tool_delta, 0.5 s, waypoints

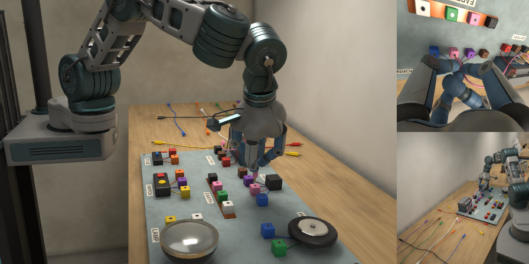R 128 294 695, 8 92 38, 37 -39 85, 0, tips 0 -21 157, 10 0 158, 0 -23 109, -10 0 158. Base. Camera 1247, 0 32 95, 100 -1 0

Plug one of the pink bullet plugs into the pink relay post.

R497498513t500501500i487500492m500500501r511500494 B500500500
